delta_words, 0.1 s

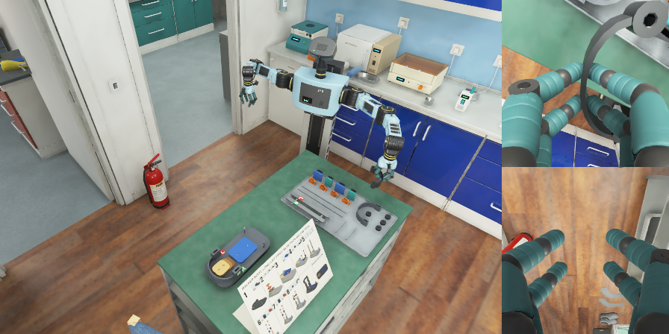R -24 1136 1893, -1 100 0, 73 1 -69, 37, tips 19 -26 131, 19 27 131, -19 27 131, -19 -27 131. L 659 1158 1200, -1 100 0, -97 -1 25, 0, tips 18 7 130, 19 -8 131, -19 -7 131, -19 8 130. Base. Camera 1314, 0 67 74, 100 1 0

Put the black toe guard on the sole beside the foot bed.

R left 6 down 3 away 2 tipaway 0 open 1t500499500i500500500m500500500r500500500 L left 6 up 3 away 1 tipaway 0t500479488i500533476m500533476r500467476 B511467516
